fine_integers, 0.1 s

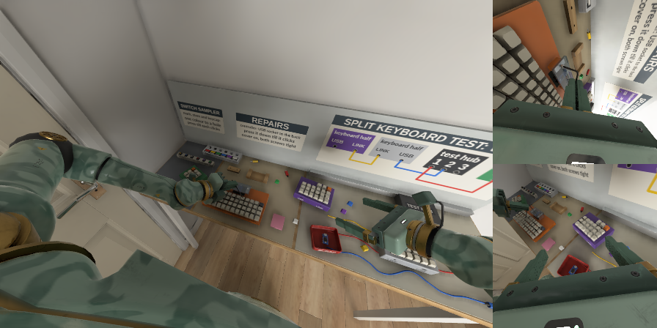R 423 -178 174, 51 64 -58, 78 -62 0, 110. L 451 208 76, 74 -42 -52, 38 -36 85, 2. Base. Head 21 47. Camera 117 27 598, 64 24 -73, 36 -93 0
42275,-17828,17354,-22342,-10780,-11585,10951,45136,20850,7605,19609,9810,6897,203,0,0,0,3633,8207

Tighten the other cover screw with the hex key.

42265,-17766,17371,-22344,-10788,-11584,10951,45321,20856,7965,19344,10538,7283,42,4,1,0,3620,8207
